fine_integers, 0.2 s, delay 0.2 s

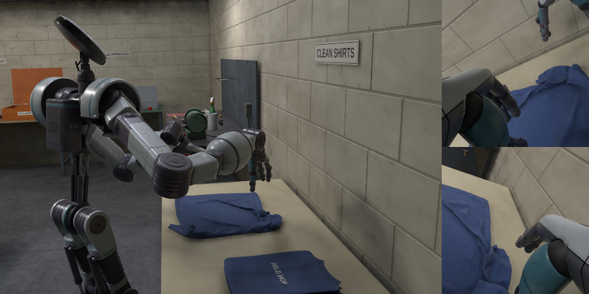R 425 -598 228, 3 3 -100, 98 18 4, 119, tips 21 -14 152, 30 128 154, 5 130 155. L 375 -324 229, 8 -2 -100, -89 45 -8, 39, tips 21 -29 153, 30 -87 155, 6 -88 155. Base. Camera -1045 -1544 774, 77 60 -22, 61 -79 -3
42461,-59812,22789,20049,24061,637,11900,2089,-1352,15188,3023,12846,15400,546,13028,15460,37466,-32389,22875,-16214,26261,-959,3888,2125,-2856,15315,2958,-8723,15470,582,-8845,15476,0,0,0

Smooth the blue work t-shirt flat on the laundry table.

41675,-57315,19838,22996,21359,226,11900,2099,-1335,15199,3023,12955,15382,551,13001,15453,43402,-30639,19872,-15311,26924,-1101,4030,2109,-2753,15332,2956,-8790,15482,585,-8866,15492,-17,0,1
